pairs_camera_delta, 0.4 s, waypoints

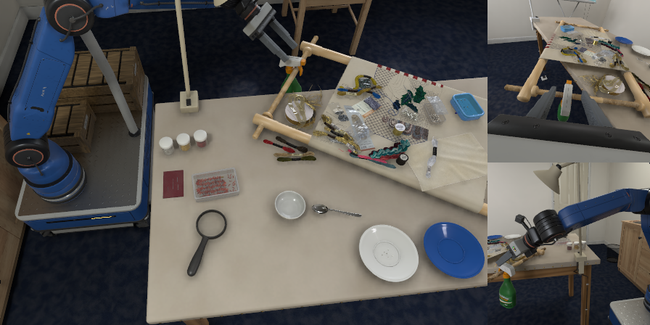R 157 -387 1196, 73 62 28, -46 75 -47, 65. Camera 893, 0 -53 -85

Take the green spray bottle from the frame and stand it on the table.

position x=+14 y=+25 z=+26 rotation rx=+0.0 ry=+0.1 rz=-0.1 grip=-17
